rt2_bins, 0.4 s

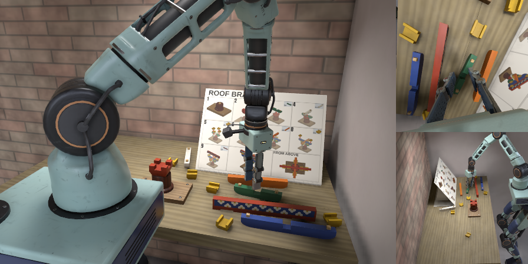R 458 -261 74, 11 -1 -99, 84 53 9, 40. Base. Camera -363 -284 524, 91 22 -35, 24 -97 0

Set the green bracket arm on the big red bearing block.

0 134 130 128 134 138 72 182 128 128 128
